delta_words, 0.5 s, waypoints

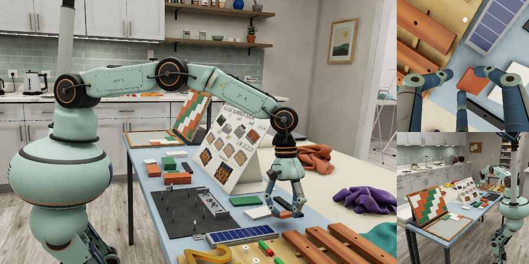R 260 377 752, 9 98 -18, -33 20 92, 44, tips 0 -27 145, 28 14 146, -28 14 146. Base. Camera 1232, 1 21 98, 100 -3 0

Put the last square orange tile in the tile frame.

R left 93 up 48 away 98 tipaway 1 cw 22 tipleft 1 close 19t500505498i486495495m513495496 B500500500
